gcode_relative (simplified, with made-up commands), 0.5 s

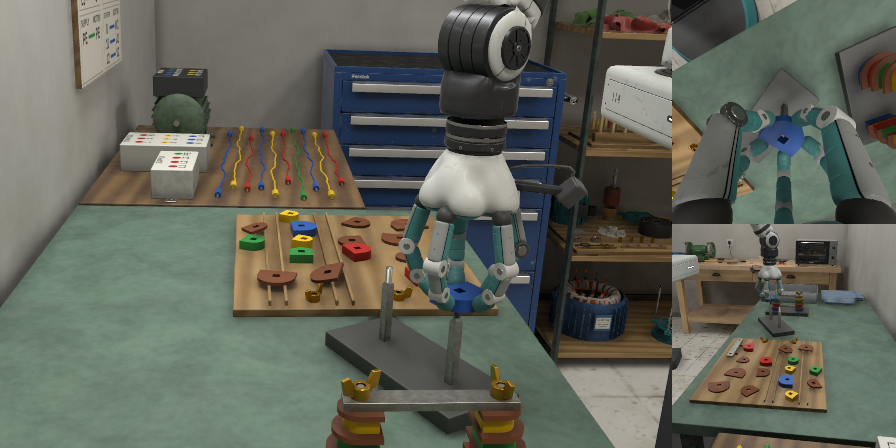R 460 296 132, 0 1 -100, 98 21 0, 44, tips 0 -31 146, 28 -9 146, 18 24 146, -17 23 146, -27 -8 146. Base. Camera 671 1071 451, -9 -95 -31, -100 9 4

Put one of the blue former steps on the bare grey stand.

G91 G1 X-0.1 Y-0.1 Z-29.0 A0.0 B0.0 C0.0 S29.6
